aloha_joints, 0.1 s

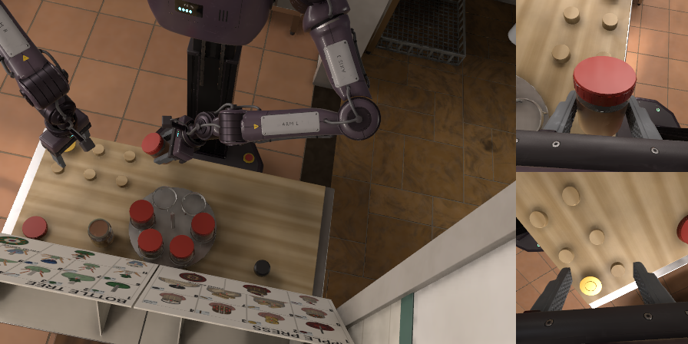R joints 102 59 -122 116 -67 -3 81, 406 -263 1033, 0 0 -100, 89 -45 0, 75. L joints 61 36 -104 114 -30 -20 -119, 321 -66 968, 5 -61 -79, -100 -8 0, 56. Torso joints 900. Base. Camera 948 139 2227, -44 4 -90, -16 98 13
[1.069, 0.627, -1.813, 1.989, -0.524, -0.352, -2.082, 0.51, 1.787, 1.024, -2.131, 2.016, -1.178, -0.060, 1.413, 0.68, 0.900, 0.000, 0.000, 0.000]

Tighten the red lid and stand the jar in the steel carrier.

[0.972, 0.695, -1.826, 2.022, -0.310, -0.409, -2.155, 0.40, 1.786, 1.024, -2.131, 2.016, -1.178, -0.060, 1.413, 0.68, 0.900, 0.000, 0.000, 0.000]
